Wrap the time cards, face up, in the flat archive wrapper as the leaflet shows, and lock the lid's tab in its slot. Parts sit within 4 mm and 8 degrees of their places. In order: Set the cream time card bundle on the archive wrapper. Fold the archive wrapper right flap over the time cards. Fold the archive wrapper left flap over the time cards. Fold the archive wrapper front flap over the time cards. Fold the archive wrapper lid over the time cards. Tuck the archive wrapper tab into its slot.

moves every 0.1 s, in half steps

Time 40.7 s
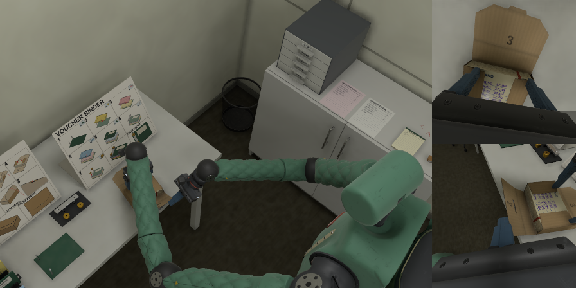C555 R484947484435569469441480578000e639943526 L451953512500600500579499561095e488910391

R484472520
R474464531
R472468537
R467472543
R467482544
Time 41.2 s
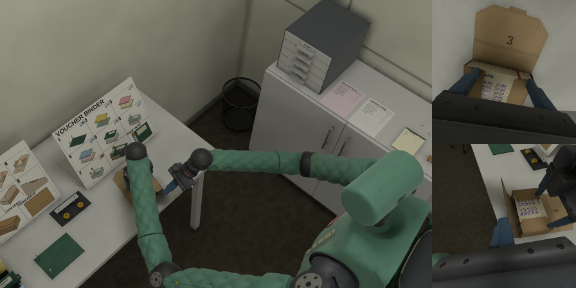C555 R477939493435569469441480578000e633938530 L451953512500600500579499561095e488910391

R467492544493500495500
R471506539483502488500
R481528526480510486500
R491548509483520488500
R496548504487528492500e498530464
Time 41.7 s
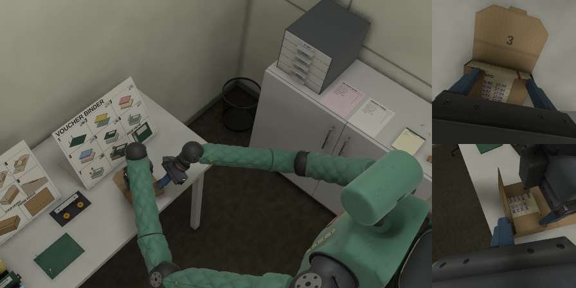C555 R471946500438571465447496585000e628936529 L451953512500600500579499561095e488910391

R493532507491532495500e496528461
R489520511494532499500
R488516513498530504500
R491514511497522506500
R493508509497514506500
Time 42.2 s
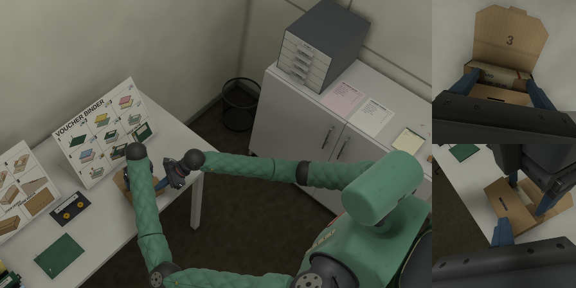C555 R469951503430568477469500595000e630943521 L451953512500600501579499561095e488910391

R495504506500506504500
hold
hold
hold
L500482500498500502460
L498464500500502502460
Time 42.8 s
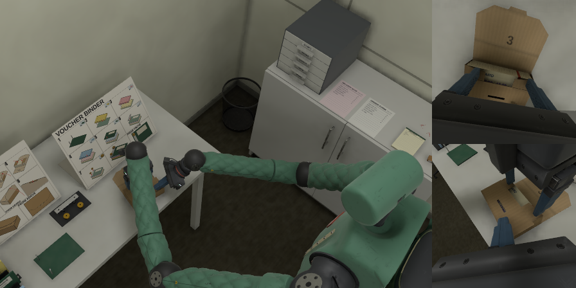C555 R468951504429567478471500596000e630944520 L451952512500600500579500561096e487909391

L498464496507514505460
L499480488513526506460e495506475
L502492484515532508460
L502492484517532508462
L502492484519532508500
